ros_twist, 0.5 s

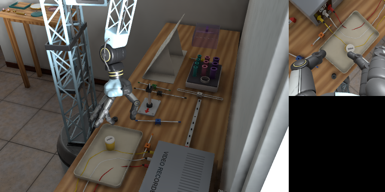R 306 -548 138, 15 -36 -92, -88 -48 4, 67, tips 0 -46 176, 30 118 163, 0 44 178, -30 124 157. Camera 499 -1423 937, -9 79 -61, 99 11 0

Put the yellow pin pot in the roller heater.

twist: {linear: {x: -0.087, y: -0.091, z: -0.063}, angular: {x: 0.00, y: 0.00, z: -0.30}}
gripper: {position: 0.068}
thumb: {thumb_x: 0.000, thumb_y: 0.000, thumb_z: 0.000}
index: {index_x: 0.000, index_y: 0.004, index_z: -0.004}
middle: {middle_x: 0.000, middle_y: 0.000, middle_z: 0.000}
ring: {ring_x: 0.000, ring_y: 0.000, ring_z: 0.000}
